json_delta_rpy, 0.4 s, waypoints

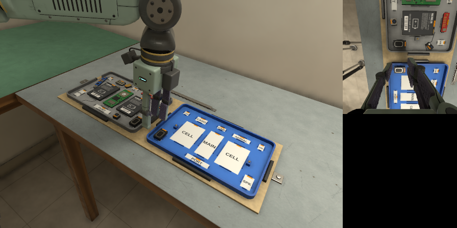R 602 -80 53, 2 4 -100, 95 -32 1, 37. Camera 219 -205 381, 77 16 -62, 26 -96 7

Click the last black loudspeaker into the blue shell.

{"arm": {"position": {"x": 17.7, "y": 53.2, "z": -8.2}, "rotation": {"roll": 4.8, "pitch": -1.3, "yaw": -0.1}}}
